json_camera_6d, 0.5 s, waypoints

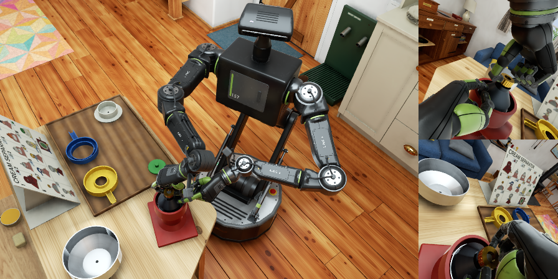R -135 184 1178, -3 64 76, -98 -15 9, 17, tips 16 25 106, 17 68 108, 7 45 63, -10 43 56, -22 41 51. L -81 175 1241, -89 8 44, 26 -71 65, 0, tips 32 -78 95, 30 -113 120, 6 -40 64, -10 -37 59, -22 -38 54. Base. Camera 1965, 3 -65 -76
{"right": {"position": [-0.135, 0.184, 1.178], "rotation": [-0.173, 0.750, -0.638, -0.984, -0.154, 0.086], "gripper": 0.017, "thumb": [0.016, 0.025, 0.106], "index": [0.017, 0.068, 0.108], "middle": [0.007, 0.045, 0.063], "ring": [-0.010, 0.043, 0.056], "little": [-0.022, 0.041, 0.051]}, "left": {"position": [-0.081, 0.175, 1.241], "rotation": [-0.370, -0.694, -0.617, 0.257, -0.715, 0.650], "gripper": 0.000, "thumb": [0.032, -0.078, 0.095], "index": [0.030, -0.113, 0.120], "middle": [0.006, -0.040, 0.064], "ring": [-0.010, -0.037, 0.059], "little": [-0.022, -0.038, 0.054]}, "base": [0.000, 0.000, 0.000]}

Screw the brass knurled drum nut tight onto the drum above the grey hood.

{"right": {"position": [-0.137, 0.183, 1.178], "rotation": [-0.370, 0.705, -0.606, -0.928, -0.304, 0.213], "gripper": 0.023, "thumb": [0.016, 0.020, 0.107], "index": [0.017, 0.073, 0.108], "middle": [0.007, 0.045, 0.063], "ring": [-0.011, 0.042, 0.057], "little": [-0.021, 0.041, 0.051]}, "left": {"position": [-0.086, 0.175, 1.249], "rotation": [-0.380, -0.686, -0.620, 0.278, -0.725, 0.630], "gripper": 0.000, "thumb": [0.033, -0.078, 0.094], "index": [0.027, -0.105, 0.123], "middle": [0.006, -0.040, 0.064], "ring": [-0.010, -0.037, 0.058], "little": [-0.022, -0.037, 0.055]}, "base": [0.000, 0.000, 0.000]}
